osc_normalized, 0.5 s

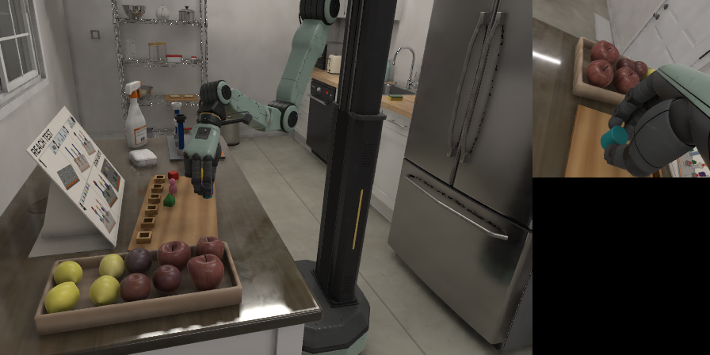R 526 460 1036, 4 7 -100, 42 91 8, 17, tips 20 36 149, 31 73 150, 8 70 150, -13 51 68. Base. Camera 609 1398 1462, -23 -89 -39, -97 23 4

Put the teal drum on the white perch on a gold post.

[-0.066, -0.705, 0.235, -0.002, -0.005, -0.130, 0.97, 0.000, 0.000, 0.000, 0.000, 0.000, 0.000, 0.000, 0.000, 0.000, 0.000, 0.000, 0.000, 0.000, 0.000, 0.000]
